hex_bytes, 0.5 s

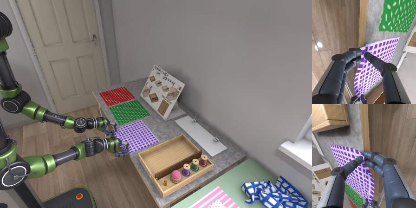R -172 824 730, 54 79 31, -68 62 -39, 0, tips 0 -9 145, 12 8 147, -12 9 146. L -275 825 905, 53 79 31, 68 -62 39, 0, tips 0 8 146, 12 -7 147, -12 -8 147. Base. Camera 837, 0 56 83, 100 0 0

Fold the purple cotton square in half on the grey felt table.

8167CF6B771C7FA805FFC80081B8048007BA8048007A180280A83A6C48D5806802FFF8007C97F98008327F88008367F9800800800
